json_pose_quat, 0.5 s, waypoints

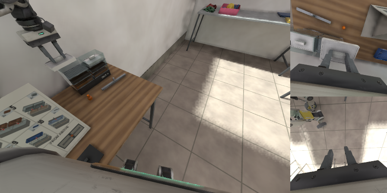R 260 -390 281, 0 0 -100, 98 -21 0, 36. L 471 504 257, 0 -1 -100, -92 38 0, 39. Base. Head 10 52. Camera 114 13 509, 61 11 -79, 17 -99 0
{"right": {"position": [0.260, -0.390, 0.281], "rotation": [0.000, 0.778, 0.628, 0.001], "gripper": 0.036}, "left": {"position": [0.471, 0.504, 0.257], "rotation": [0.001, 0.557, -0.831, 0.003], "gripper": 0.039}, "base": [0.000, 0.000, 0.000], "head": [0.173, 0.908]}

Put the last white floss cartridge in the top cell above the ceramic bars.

{"left": {"position": [0.521, 0.522, 0.237], "rotation": [-0.001, 0.546, -0.838, 0.002], "gripper": 0.029}}
